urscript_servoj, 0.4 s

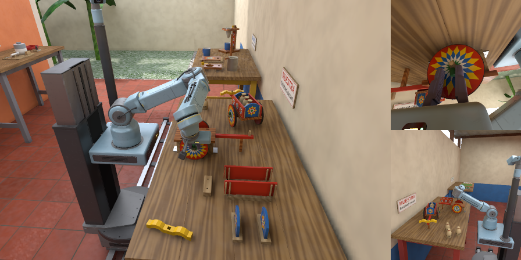R joints -4 65 -88 102 9 141 120, 432 -253 83, 1 44 -90, -100 1 -1, 22. Torso joints 434. Base. Camera 523 -1085 637, -8 86 -50, 100 8 -1
servoj([-0.0690, 1.1272, -1.5352, 1.7783, 0.1525, 2.4567, 2.0858])
rq_move(176)
set_torso([0.434])
set_base([0.000, 0.000, 0.0000])

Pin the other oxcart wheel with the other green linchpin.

servoj([-0.0562, 1.1016, -1.5323, 1.7555, 0.1259, 2.4639, 2.0932])
